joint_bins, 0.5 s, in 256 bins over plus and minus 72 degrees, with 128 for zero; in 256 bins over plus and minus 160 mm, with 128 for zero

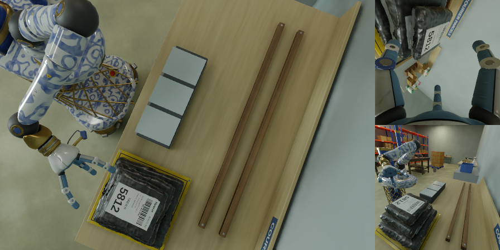R joints -11 49 -90 129 -56 -77 68, 446 -372 1090, 82 -36 -43, 40 -17 90, 142, tips 0 -84 146, 70 40 146, -71 41 146. Torso joints 535. Base. Camera 679 -213 1962, -3 12 -99, 93 36 1

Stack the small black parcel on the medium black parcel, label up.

119 121 110 130 114 126 134 254 128 129 128 128 128 128 128 128 128 128 128 128 128
